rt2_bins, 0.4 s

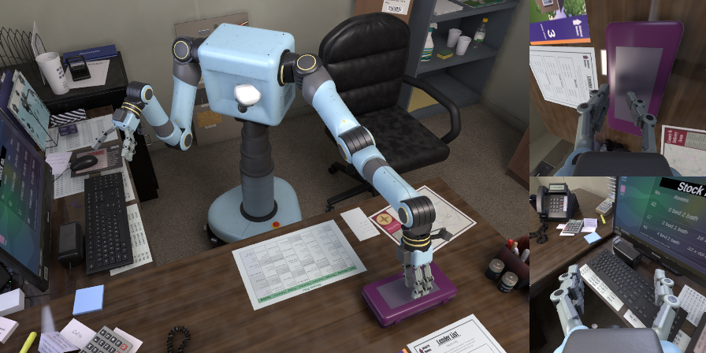R 564 -240 220, 87 0 -49, 0 -100 1, 104. L 585 734 86, 24 23 -94, -68 -66 -33, 29. Camera 1236 616 999, -67 -31 -68, -40 92 -2

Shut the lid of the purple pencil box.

0 128 128 128 128 128 128 0 133 135 121 133 123 128 252
